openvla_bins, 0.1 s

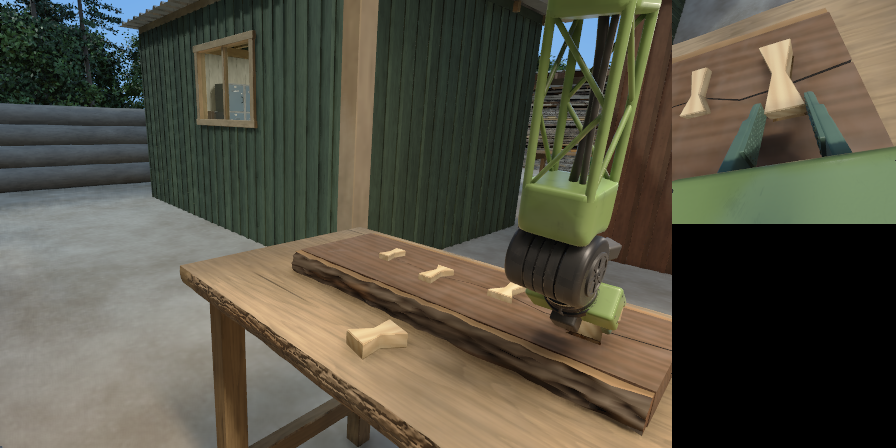R 404 155 651, 58 45 68, 68 21 -71, 51. Base. Camera 1245, 3 -97 -25

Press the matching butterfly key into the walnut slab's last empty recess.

128 128 128 128 128 128 100 128 128 128
